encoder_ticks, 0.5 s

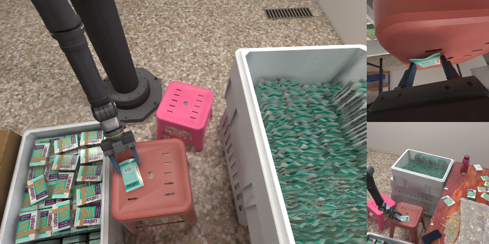R joints 37 95 70 -15 -30 5, 562 -372 466, 63 -32 -71, 45 89 0, 63. Camera 849 -395 1193, -31 36 -88, 75 66 0
2468,3124,2839,1882,1712,2110,63

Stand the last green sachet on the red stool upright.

2468,3115,2847,1881,1720,2106,50
